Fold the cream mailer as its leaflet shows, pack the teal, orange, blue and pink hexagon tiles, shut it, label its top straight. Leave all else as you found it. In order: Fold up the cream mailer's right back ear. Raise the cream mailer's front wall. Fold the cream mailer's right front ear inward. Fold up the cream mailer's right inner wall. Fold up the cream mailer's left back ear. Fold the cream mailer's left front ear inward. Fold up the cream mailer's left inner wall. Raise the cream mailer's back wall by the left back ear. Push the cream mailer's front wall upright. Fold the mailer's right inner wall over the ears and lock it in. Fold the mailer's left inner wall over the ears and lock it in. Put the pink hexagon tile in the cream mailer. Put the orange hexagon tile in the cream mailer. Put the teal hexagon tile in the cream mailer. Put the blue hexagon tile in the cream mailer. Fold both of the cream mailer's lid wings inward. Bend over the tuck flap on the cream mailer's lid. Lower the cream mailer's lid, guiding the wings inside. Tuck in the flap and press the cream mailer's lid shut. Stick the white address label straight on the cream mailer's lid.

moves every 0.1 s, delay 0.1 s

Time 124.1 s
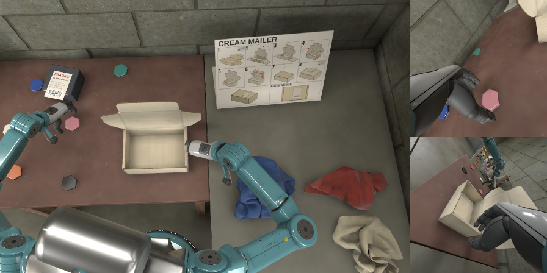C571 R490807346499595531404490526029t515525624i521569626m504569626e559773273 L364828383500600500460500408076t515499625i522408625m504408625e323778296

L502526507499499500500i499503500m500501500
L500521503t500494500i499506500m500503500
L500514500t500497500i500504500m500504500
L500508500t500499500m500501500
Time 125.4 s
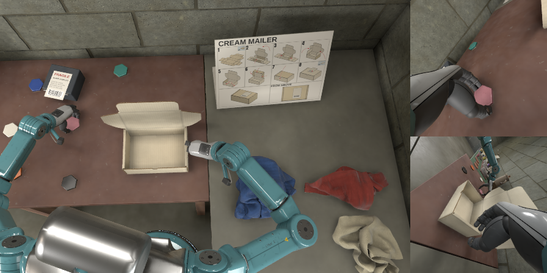C571 R490807346499595531404490526029t515525624i521569626m504569626e559773273 L364839385500600500461500408052t515487625i521421626m504420625e328783297

Lt500487498i500507499m500503499
Lt501483498i500510499m500505499
L500499500t501485498i500509499m500505499
L500495500t501484498i499511499m500507499
L500488500i499512498
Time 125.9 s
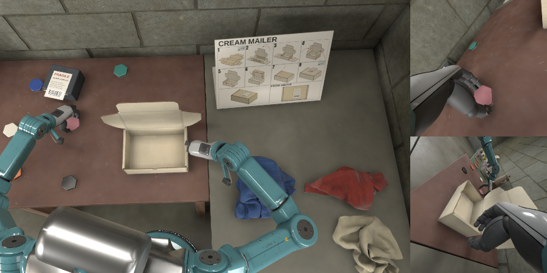C571 R490807346499595531404490526029t515525624i521569626m504569626e559773273 L364838385500600500461500408048t515485624i521422626m504421625e328783297

L500477500
L500470500
L500479500
L500492500
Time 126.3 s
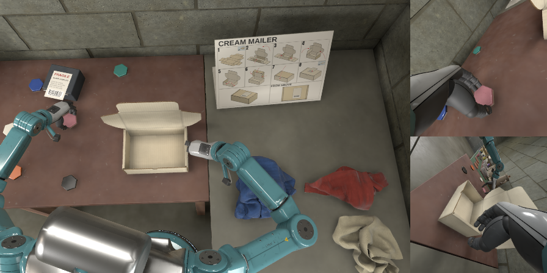C571 R490807346499595531404490526029t515525624i521569626m504569626e559773273 L364829385500600500461500408048t515485625i521423625m504422625e325779297

L500499500
hold
L501497499500501500500
L505479493500507500500
